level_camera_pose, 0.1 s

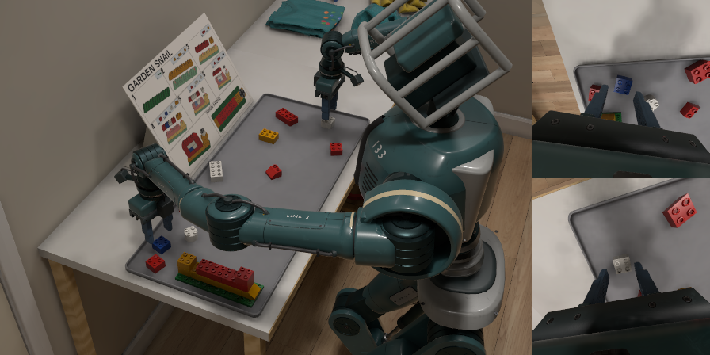R 173 1133 1607, 1 100 -1, -44 0 -90, 46. L -254 1127 1120, -1 100 -1, 66 2 75, 46. Base. Camera 1188, 0 65 76, 100 1 0
R543783652501600499456500410046 L437782530499600499566502575046 B500500500

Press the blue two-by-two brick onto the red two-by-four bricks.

R543783652501600500456500410046
